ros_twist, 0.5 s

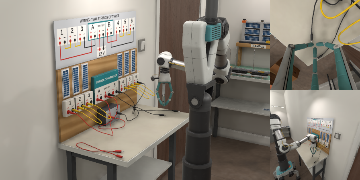R 423 -477 875, 0 1 -100, 38 -93 -1, 12, tips 0 -13 200, 11 6 199, -10 6 199. Base. Camera -625 1631 1631, 49 -83 -27, -86 -51 0

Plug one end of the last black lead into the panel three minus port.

twist: {linear: {x: 0.012, y: -0.001, z: 0.001}, angular: {x: 0.00, y: 0.00, z: -0.02}}
gripper: {position: 0.012}
thumb: {thumb_x: 0.000, thumb_y: 0.000, thumb_z: 0.000}
index: {index_x: 0.000, index_y: 0.000, index_z: 0.000}
middle: {middle_x: 0.000, middle_y: 0.000, middle_z: 0.000}
cmd_vel: {linear: {x: 0.000, y: 0.000}, angular: {z: 0.000}}
